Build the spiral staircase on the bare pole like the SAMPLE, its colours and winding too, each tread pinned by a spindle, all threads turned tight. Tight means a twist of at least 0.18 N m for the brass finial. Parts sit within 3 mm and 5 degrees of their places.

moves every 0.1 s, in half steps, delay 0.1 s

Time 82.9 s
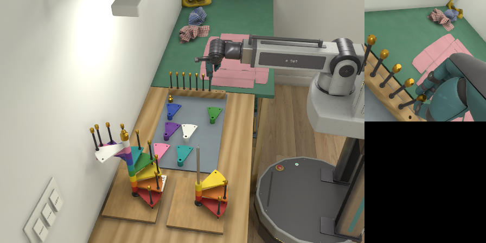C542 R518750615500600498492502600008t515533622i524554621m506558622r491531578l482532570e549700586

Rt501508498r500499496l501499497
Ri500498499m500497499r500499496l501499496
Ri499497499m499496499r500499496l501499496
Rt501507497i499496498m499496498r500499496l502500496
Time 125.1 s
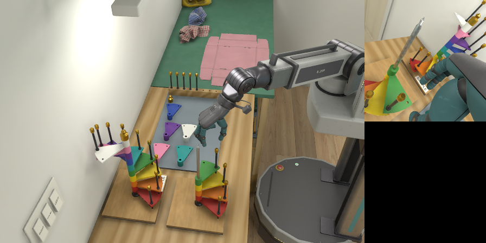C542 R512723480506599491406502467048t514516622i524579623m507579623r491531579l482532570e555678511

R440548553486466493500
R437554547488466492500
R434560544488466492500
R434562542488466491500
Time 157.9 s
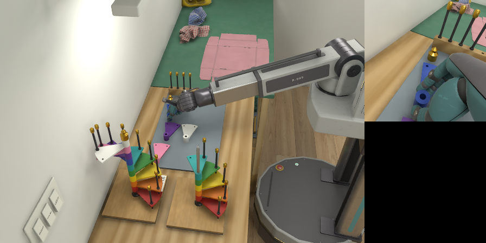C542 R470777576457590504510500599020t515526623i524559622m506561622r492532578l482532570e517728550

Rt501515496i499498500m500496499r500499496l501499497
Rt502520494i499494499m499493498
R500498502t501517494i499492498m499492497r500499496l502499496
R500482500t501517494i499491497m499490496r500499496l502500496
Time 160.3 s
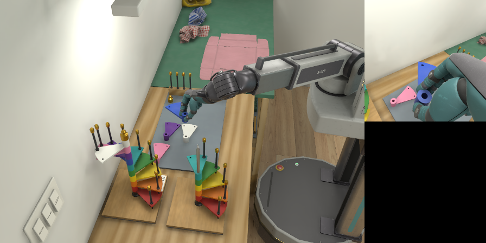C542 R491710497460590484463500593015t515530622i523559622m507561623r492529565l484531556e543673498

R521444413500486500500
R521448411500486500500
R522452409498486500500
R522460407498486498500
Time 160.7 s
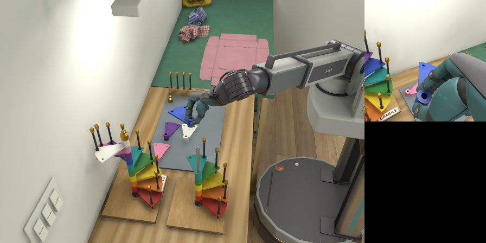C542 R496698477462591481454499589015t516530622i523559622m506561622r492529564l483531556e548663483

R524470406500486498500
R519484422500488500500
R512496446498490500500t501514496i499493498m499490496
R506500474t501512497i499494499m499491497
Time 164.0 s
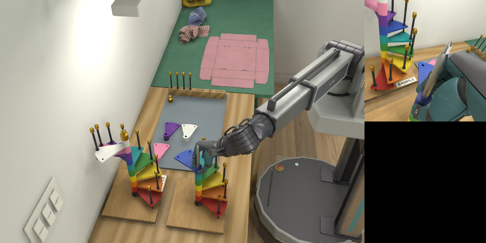C542 R500731456465592482451498587018t516527623i524559622m506561622r492529564l483531556e551689462

Rt500499500m500501500r501500500l500500501
Rt500496500i500504501m500504500
Rt500493499i500510500m500508500r499501505l500499504
Ri500512500m500509500l500500509
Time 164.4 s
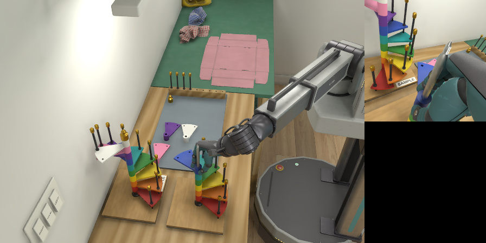C542 R500731456465592482451498587024t515525623i524562623m506564622r493529564l483531556e551689462

Rt500498500i500509500l500500508
R503496505m500504500r499502508l500501508
R515484513i500501499r499501507
R523468521502496498500l500502505
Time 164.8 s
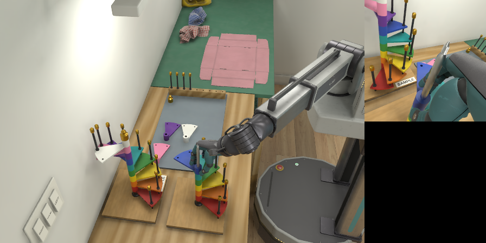C542 R501731457465592482451498587037t515521622i524573623m506573622r492530574l482531566e551689463

R521448528505486493500r500501503l500501502
R510434537506480488500l500501502
R496428554507484486500
R488432573508490488500l500500502
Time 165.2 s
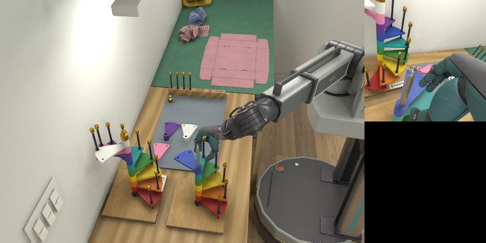C542 R505719463473595482442499581037t515521622i524573623m506573622r491531578l482532569e554679469

R484448590506494490500
R484468600506500490500
R485484606505504493500
R488498607505506493500
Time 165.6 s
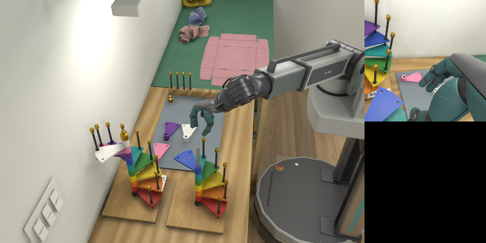C542 R502709483481597486439500580037t515521622i524573623m506573622r491532578l482532571e550668485

R489506607505506495500
R489512607503508495500
R489518607503508495500
R491522607503508495500
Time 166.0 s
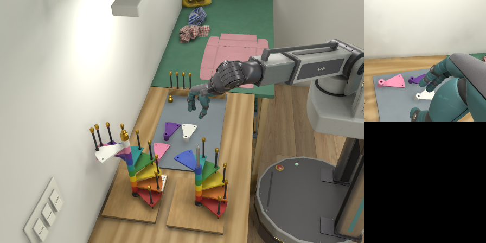C542 R501710503484598488443501582037t515521622i524573623m506573622r491532578l482532571e547668503

R491524605503510495500
R491524605503510497500
R493526604503508497500
R495528606503508495500
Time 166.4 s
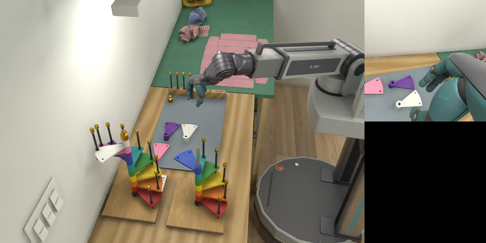C542 R499716529486599491449501586037t515521622i524573623m506573622r491532578l482532571e545673520

R493528606503510495500
R493526604502510498500
R493526604502508498500
R495528606503508497500
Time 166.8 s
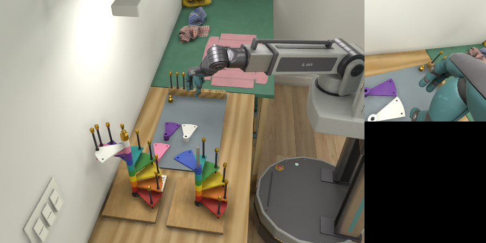C542 R498721548489599492454501589037t515521622i524573623m506573622r491532578l482532571e543677538

R495528606503508495500
R493528604501508496500
R493526604502510498500
R495526604503510497500
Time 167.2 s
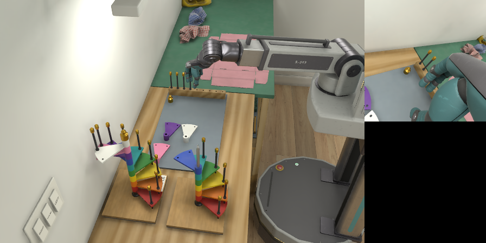C542 R497728574492599494460502592037t515521622i524573623m506573622r491532578l482532571e540682555

R495526606503508495500
R493524606503508495500
R493524606503508495500
R493526604503510495500
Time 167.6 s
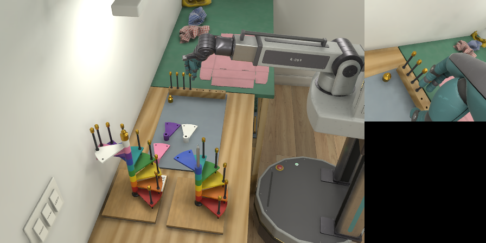C542 R496734597495600496466502594037t515521622i524573623m506573622r491532578l482532571e537686572

R492528602503510495500
R494530590503510493500
R493532561501510494500
R495530534501508496500
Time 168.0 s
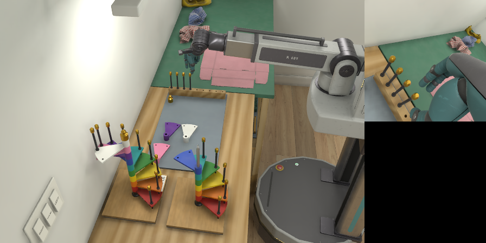C542 R495740617499600497473503596037t515521622i524573623m506573622r491532578l482532571e532691588

R497516513502504498500
hold
R500500500
hold
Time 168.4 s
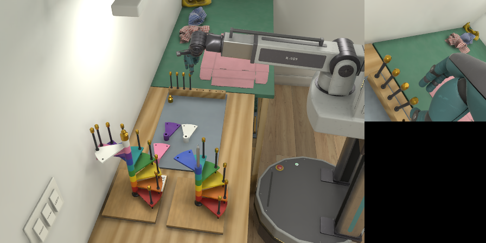C542 R495743619501600497475503597037t515521622i524573623m506573622r491532578l482532571e530694591

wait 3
R500500500
hold
hold
R498514502t500502499
R498526502500502500500t500505499i500497500m500497500
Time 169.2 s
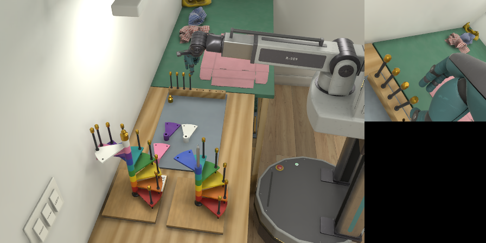C542 R495743619500600497475503597037t515521622i524573623m506573622r491532578l482532571e530694591

R498528502t500505500i500493500m500493500
R498524500i500491500m500490500
R500518500t499503500i500496500m500496500
R500512502t499504500i500496500m500496500
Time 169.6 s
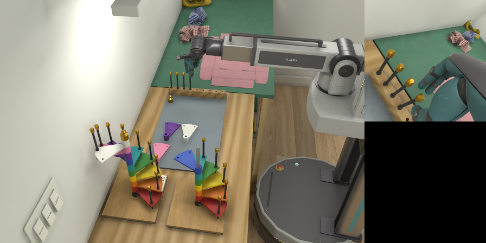C542 R495749619500600497476503597026t516526622i524567623m506567623r491532578l482532571e530699591

Rt500504500i500498500
Rt500502500i500499500m500501500
Rt501505498i500497499m500498499r500499498l501500499
Rt500501500i500499500m500499500r500500499l501501500
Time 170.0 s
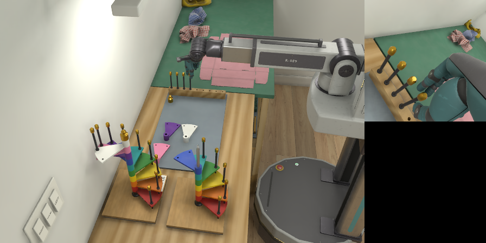C542 R495750619500600497476503597019t515530622i524563623m506564623r491532578l482532571e530700591

Rt500502500i500498500m500499500
Rt500499501i500501500m500501501
Rt500503501i500498500m500497501l500500501
Rt500504500i500495499m500496500
Rt500505500m500495500
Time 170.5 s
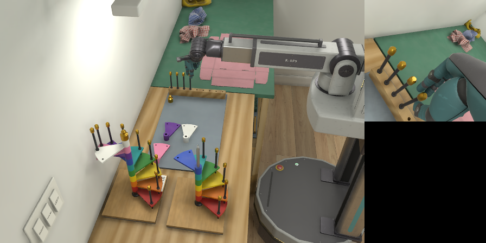C542 R495750619500600497476503597015t515532622i524562623m506563623r491532578l482532570e530700591

Rt500505500i500495499m500495500
Rt499500500i500496499m500495500
Rt500502499i500499500m500499499
Rt501508497i499499500m500497498r500499498l501500499
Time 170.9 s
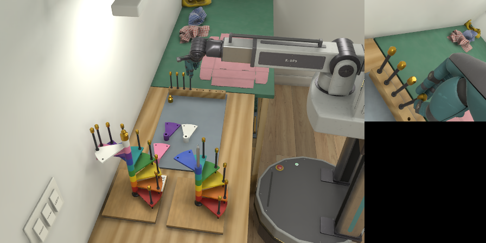C542 R495750619500600497476503597007t515535623i524556621m506558624r491532578l482532571e530700591

Rt501514494i499497499m500496497r500499496l502499496
Rt501514495i499495499m500494497
Ri499494498m499493497r500499496l502499496
Rt501511496r500499496l502499496
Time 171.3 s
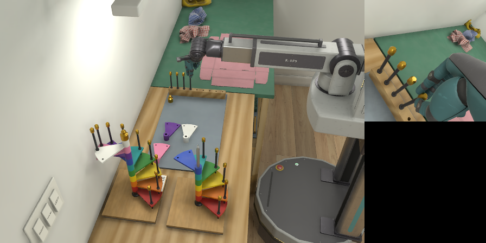C542 R495750619500600497476503597005t516538621i524556622m507558623r492531575l483531567e530700591

Rr500499496l501499496
Rm500493497r500499496l501499496
Rr500499496l501500497
Rr500499496l501500497
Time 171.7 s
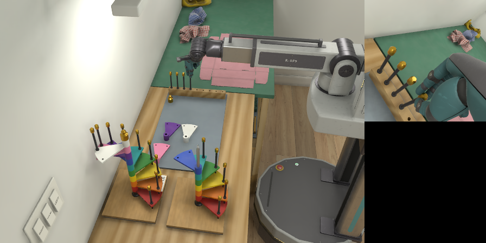C542 R495750619500600497476503597004t516538622i524555621m506557623r492530571l484530562e530700591

Rt500511496r500499496
hold
R498498502r500500496l500501499
R498482502
R500462500
R501450494502498498500r500500497l500501499
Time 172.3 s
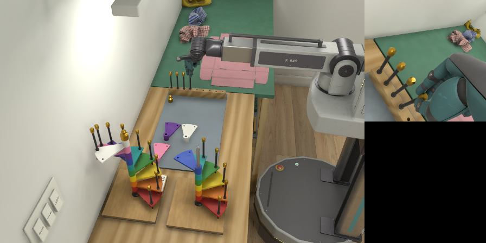C542 R495749619500600497476503597004t516538622i524555621m506557623r492529566l483530558e530698591

R498446482501494496500
R498450455501492494500
R500456426502490491500
R500464412503490493500
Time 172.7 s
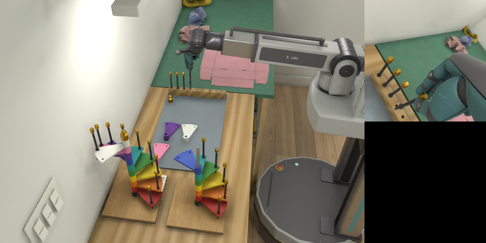C542 R495739616502600498474502596004t516538622i524555621m506557623r492529564l483531556e529689587

R499470406501490496500
R499472406501492496500
R499472406499492496500
R499474406499492496500
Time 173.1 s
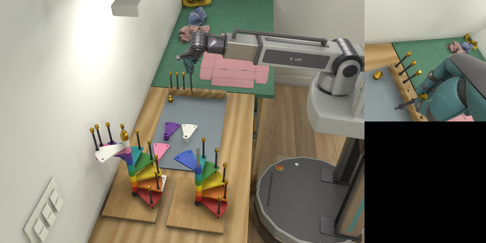C542 R495730594507600501466501594004t516538622i524555621m506557623r492529564l483531556e529683569

R499474404500492498500
R499476404500492498500
R499476406498492498500
R497476406498490498500
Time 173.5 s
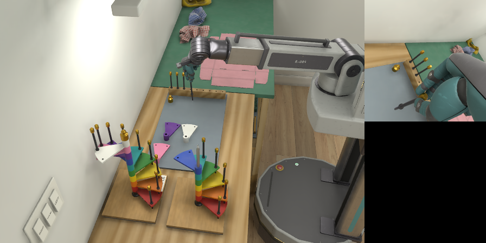C542 R495724572509600502461501592004t516538622i524555621m506557623r492529564l483531556e530678552

R497474406498490500500
R497474406498492500500
R497474406498492500500t499511496
R497474406498492500500
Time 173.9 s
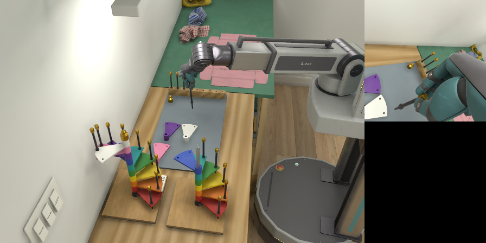C542 R495719554508600502455502589004t516538622i524555621m506557623r492529564l483531556e530674535

R497474406497492503500
R497474406497492503500
R497474406496492501500
R497474406496492501500
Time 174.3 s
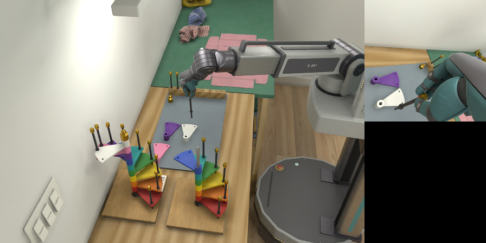C542 R494713530507600502449502586004t515538622i524555621m506558623r492529564l483531556e531668518

R497474406498492502500
R497474406498494502500
R497474406497494503500
R498474408497494503500
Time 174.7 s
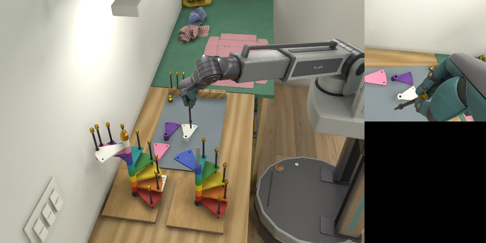C542 R494707509505600501445502583004t515538622i524555621m506558623r492529564l483531556e531663500

R500476408497492503500
R499478406496492501500
R498482410496494501500
R499492431497494503500
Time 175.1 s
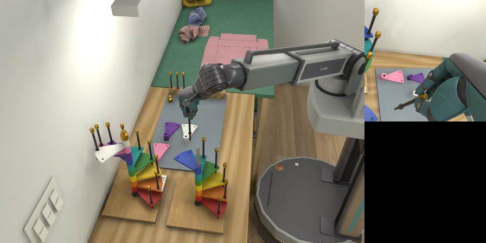C542 R494702488503600500440502580004t515538622i524555621m506558623r492529564l483531556e531658483

R498502455497494503500
R498502480
R499500496498498500500
R499500504
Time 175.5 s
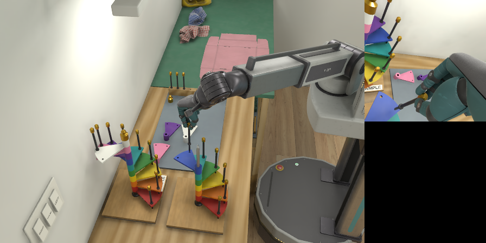C542 R494701476502600499437502578004t515538622i524555621m506558623r492529564l483531556e531658474

hold
hold
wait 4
R498504509
R498510511
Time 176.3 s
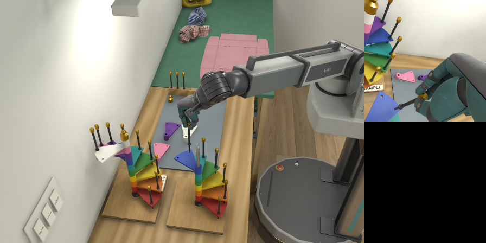C542 R494702476502600498437503578004t515538622i524555621m506558623r492529564l483531556e532658474

R498510511
R498508509
R497506507
hold
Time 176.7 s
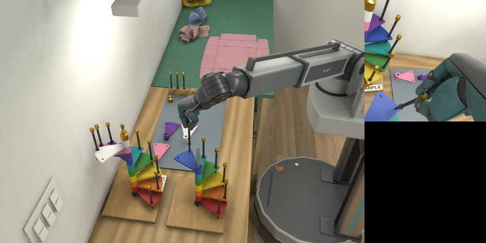C542 R494703478502600498437503578004t515538622i524555621m506558623r492529564l483531556e532659476

hold
hold
R499502504
R499506506
R499508504
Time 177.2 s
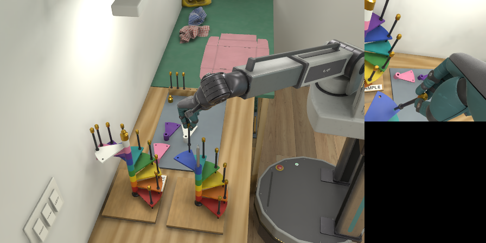C542 R494704478502600498437503578004t515538622i524555621m506558623r492529564l483531556e532660476

R498506502
hold
R498500502
hold
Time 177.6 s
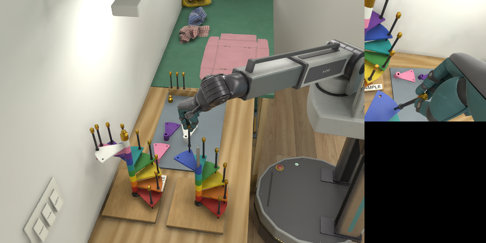C542 R494706478502600498437503578004t515538622i524555621m506558623r492529564l483531556e532661476

hold
R500510502
R500522502
R500524500
R500522500
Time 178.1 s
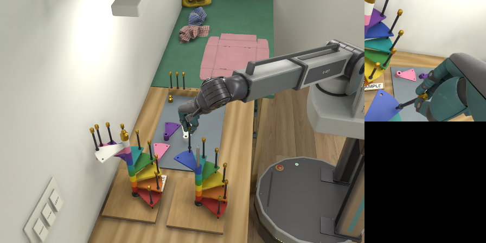C542 R494708478502600498437503578004t515538622i524555621m506558623r492529564l483531556e532663476

R500516502
R498510502
R498506502
R498506502
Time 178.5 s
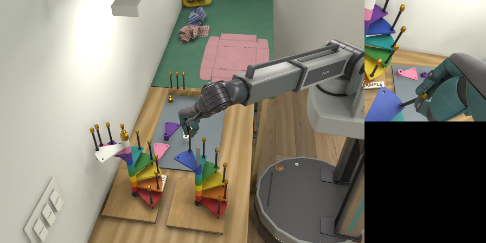C542 R494712478502600498437502578004t515538622i524555621m506558623r492529564l483531556e532666476

R498506502
R498504502
R501504504
hold
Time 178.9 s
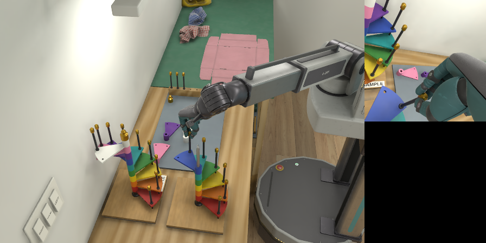C542 R494713478502600498437502578004t515538622i524555621m506558623r492529564l483531556e532668476

R501502504
hold
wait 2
R498500502t499506498i499498499m500496498
R498498502t500499500i500501500m500501500r499500500
